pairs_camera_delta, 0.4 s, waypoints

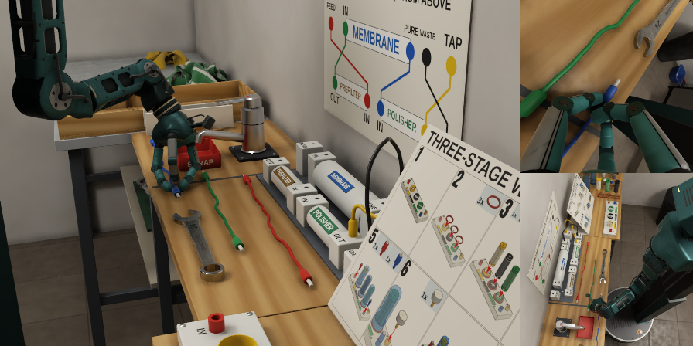R -180 24 1459, 5 97 -25, -86 -9 -50, 13, tips 0 -15 151, -13 -8 128, -13 7 152. Base. Camera 538, -3 -94 -34

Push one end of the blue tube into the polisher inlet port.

position x=-1 y=+2 z=+0 rotation rx=+0.0 ry=+0.0 rz=+0.2 grip=-1 thumb thumb_x=+0 thumb_y=+6 thumb_z=-4 index index_x=+1 index_y=+1 index_z=+0 middle middle_x=-4 middle_y=+2 middle_z=+2 | base forward=+0 left=+0 turn_left=+0.0
